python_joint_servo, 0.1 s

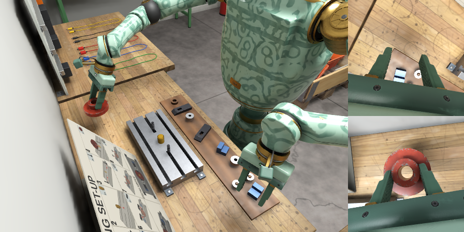R joints 74 29 -76 74 77 -80 -117, 642 -182 140, 47 5 -88, 12 -99 1, 47. L joints 49 77 -61 126 84 -92 -82, 394 367 127, 29 10 -95, 33 -94 0, 51. Torso joints 423. Base. Camera 695 545 688, -33 -65 -69, -88 48 -3
right.servo_j([1.296, 0.510, -1.327, 1.300, 1.352, -1.395, -2.046])
right.gripper.move(0.047)
left.servo_j([0.853, 1.342, -1.070, 2.205, 1.460, -1.598, -1.439])
left.gripper.move(0.051)
torso.move(0.423)
base.move(0.000, 0.000, 0.000)

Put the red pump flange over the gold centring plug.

right.servo_j([1.297, 0.512, -1.355, 1.471, 1.359, -1.447, -1.958])
right.gripper.move(0.037)
left.servo_j([0.853, 1.345, -1.070, 2.209, 1.460, -1.597, -1.438])
base.move(0.000, 0.000, -0.001)
